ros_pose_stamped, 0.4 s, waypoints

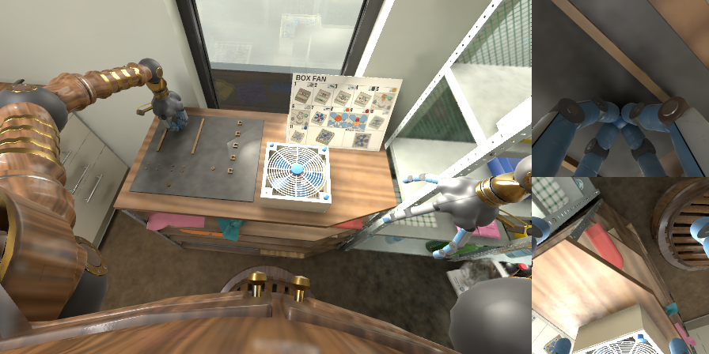R 366 -419 213, 9 15 -99, -25 96 12, 195, tips 0 -110 179, 109 0 179, 0 109 179, -109 0 179. L 788 493 30, 0 0 -100, 4 100 0, 11, tips 0 15 178, 16 0 178, 0 -16 177, -15 0 178. Base. Head 6 60. Camera 102 6 820, 49 5 -87, 10 -100 0
right_pose: {position: {x: 0.3660, y: -0.4189, z: 0.2129}, orientation: {x: -0.125, y: 0.988, z: 0.067, w: 0.052}}
right_gripper: {position: 0.1954}
right_thumb: {thumb_x: 0.0000, thumb_y: -0.1096, thumb_z: 0.1789}
right_index: {index_x: 0.1094, index_y: 0.0000, index_z: 0.1790}
right_middle: {middle_x: 0.0000, middle_y: 0.1095, middle_z: 0.1790}
right_ring: {ring_x: -0.1094, ring_y: 0.0000, ring_z: 0.1790}
left_pose: {position: {x: 0.7877, y: 0.4929, z: 0.0302}, orientation: {x: -0.018, y: -1.000, z: 0.001, w: 0.002}}
left_gripper: {position: 0.0114}
left_thumb: {thumb_x: 0.0000, thumb_y: 0.0155, thumb_z: 0.1775}
left_index: {index_x: 0.0155, index_y: 0.0002, index_z: 0.1777}
left_middle: {middle_x: 0.0002, middle_y: -0.0155, middle_z: 0.1773}
left_ring: {ring_x: -0.0155, ring_y: -0.0004, ring_z: 0.1776}
base: {forward: 0.0000, left: 0.0000, turn_left: 0.000}
head: {pan: 0.098, tilt: 1.050}

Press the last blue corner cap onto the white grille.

right_pose: {position: {x: 0.3659, y: -0.4189, z: 0.2130}, orientation: {x: -0.125, y: 0.988, z: 0.067, w: 0.052}}
right_middle: {middle_x: 0.0001, middle_y: 0.1094, middle_z: 0.1790}
left_pose: {position: {x: 0.7570, y: 0.4524, z: 0.0635}, orientation: {x: -0.018, y: -1.000, z: 0.001, w: 0.001}}
left_gripper: {position: 0.0000}
left_thumb: {thumb_x: 0.0000, thumb_y: -0.0028, thumb_z: 0.1661}
left_index: {index_x: -0.0119, index_y: 0.0000, index_z: 0.1593}
left_middle: {middle_x: 0.0000, middle_y: 0.0114, middle_z: 0.1598}
left_ring: {ring_x: 0.0111, ring_y: -0.0004, ring_z: 0.1602}
base: {forward: 0.0000, left: -0.0002, turn_left: 0.000}
head: {pan: 0.096, tilt: 1.050}
